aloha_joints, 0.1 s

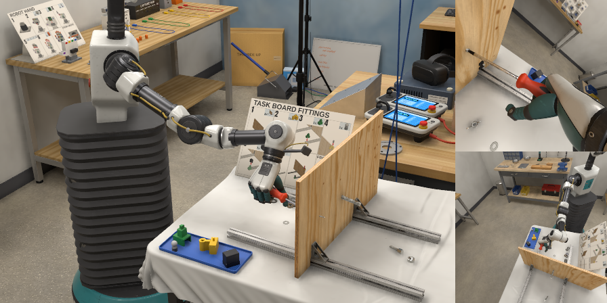R joints 57 36 41 -11 -104 98, 456 -652 867, 6 5 -100, -66 -75 -7, 0, tips 53 16 119, 18 28 73, 5 34 67, -10 35 63, -24 37 53. Torso joints 275. Base. Camera 148 -2270 1853, 10 89 -44, 99 -13 -3
[1.002, 0.637, 0.714, -0.198, -1.813, 1.710, 0.00, 0.053, 0.016, 0.119, 0.018, 0.028, 0.073, 0.005, 0.034, 0.067, -0.010, 0.035, 0.063, -0.024, 0.037, 0.053, 0.275, 0.000, 0.000, 0.000]

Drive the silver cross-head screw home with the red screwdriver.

[1.047, 0.670, 0.687, -0.050, -1.829, 1.731, 0.01, 0.053, 0.016, 0.119, 0.018, 0.028, 0.073, 0.006, 0.036, 0.065, -0.010, 0.039, 0.059, -0.023, 0.038, 0.053, 0.275, 0.000, 0.000, 0.000]
